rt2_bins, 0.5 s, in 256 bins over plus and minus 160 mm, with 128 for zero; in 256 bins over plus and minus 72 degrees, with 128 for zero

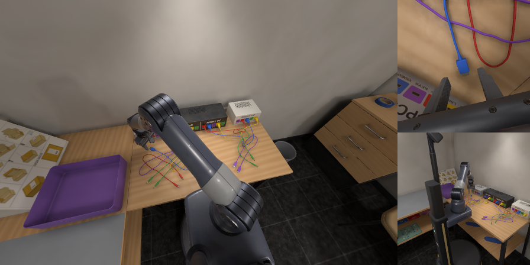R 513 354 53, 1 0 -100, -81 59 0, 49. Base. Head -12 53. Camera 14 140 770, 59 -12 -80, -20 -98 0

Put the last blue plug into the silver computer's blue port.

0 124 123 99 127 129 129 186 128 128 128 128 128
